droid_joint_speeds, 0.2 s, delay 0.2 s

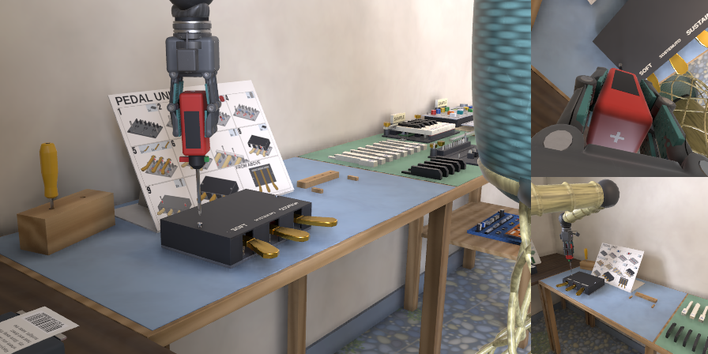R joints 98 19 72 105 94 74 140, 653 93 246, 0 0 -100, -84 -55 1, 42. Torso joints 804. Camera -124 826 432, 62 -74 -26, -76 -65 0

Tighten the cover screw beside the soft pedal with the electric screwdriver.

[0.00, 0.01, 0.00, 0.00, 0.00, 0.00, -0.01, 0.72, 0.000]
